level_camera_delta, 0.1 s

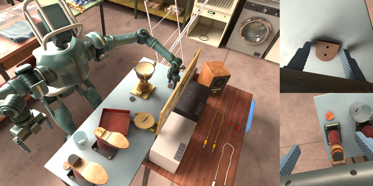R -384 731 376, 8 100 -4, 45 0 89, 110. L 286 1027 993, 1 100 -1, 32 -1 -95, 60. Base. Camera 1697, 3 75 66, 100 -4 0

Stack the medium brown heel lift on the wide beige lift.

R500500500 L500506499500500500500 B500500500
